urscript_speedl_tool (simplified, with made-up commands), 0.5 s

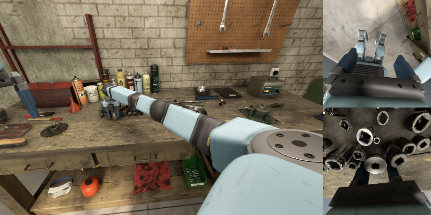R -309 461 733, 0 100 0, 99 0 12, 44. L -263 116 163, 0 100 0, 63 0 78, 94. Camera 499, 0 49 87, 100 0 0

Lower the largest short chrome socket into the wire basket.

right: speedl(in_tool([-0.031, 0.000, -0.119, 0.00, 0.00, 0.00]), a=5)
right: rq_move(151)
left: speedl(in_tool([0.000, 0.000, 0.000, 0.00, 0.00, 0.00]), a=5)
left: rq_move(0)
